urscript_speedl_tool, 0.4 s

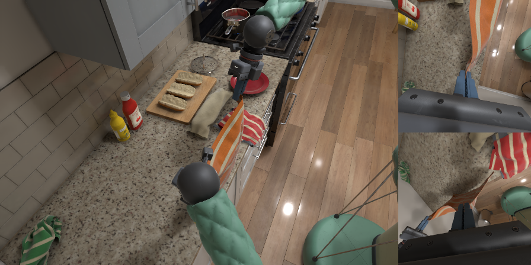R 78 584 637, -29 92 -28, 70 40 60, 2. L -72 659 341, -15 91 39, 82 34 -47, 2. Base. Camera 1366, -6 76 64, 100 8 0

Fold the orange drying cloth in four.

speedl(in_tool([-0.025, 0.037, 0.048, -0.07, 0.11, 0.62]), a=5) # right
rq_move(255) # right
speedl(in_tool([-0.032, -0.015, -0.074, 0.08, -0.37, -0.03]), a=5) # left
rq_move(255) # left
set_base([0.000, 0.000, 0.000])
